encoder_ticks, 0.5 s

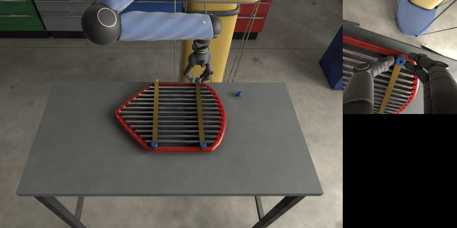R joints 77 24 -123 136 -71 -36 95, 347 -98 918, 0 0 -100, -26 97 0, 31, tips 0 -26 177, 15 30 178, -15 26 178. Torso joints 932. Base. Camera 1266 -232 1881, -59 1 -81, -1 100 1
2919,2325,649,3601,1240,1635,3124,31,0,-26,177,15,30,178,-15,26,178,932,0,0,2048

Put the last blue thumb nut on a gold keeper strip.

2925,2325,652,3608,1235,1640,3132,30,0,-26,176,15,26,178,-15,25,178,932,0,0,2048
